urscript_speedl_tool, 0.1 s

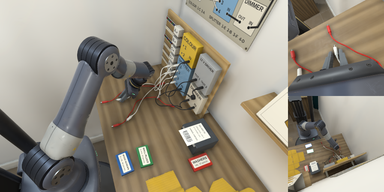R -105 703 586, -56 82 -10, -17 0 99, 21. Base. Camera 719, 2 76 65, 100 -2 0

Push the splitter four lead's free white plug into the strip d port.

speedl(in_tool([0.012, 0.003, 0.007, 0.00, 0.00, 0.00]), a=5)
rq_move(207)
set_base([0.000, 0.000, 0.00])
